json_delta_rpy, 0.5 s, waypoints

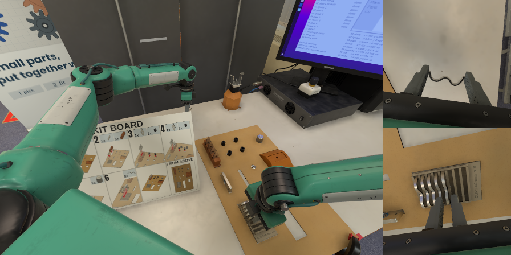R 381 -69 818, 2 2 -100, -73 -68 -3, 14. L 746 340 852, 1 -2 -100, 92 40 0, 62. Base. Camera 131 35 1387, 65 30 -70, 42 -91 0

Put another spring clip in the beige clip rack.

{"right": {"position": {"x": -0.5, "y": 0.1, "z": 21.7}, "rotation": {"roll": -0.2, "pitch": 0.4, "yaw": -0.1}, "grip": 0.08}, "left": {"position": {"x": -66.4, "y": -91.2, "z": 102.1}, "rotation": {"roll": -14.0, "pitch": -2.8, "yaw": -11.1}, "grip": 0.54}}
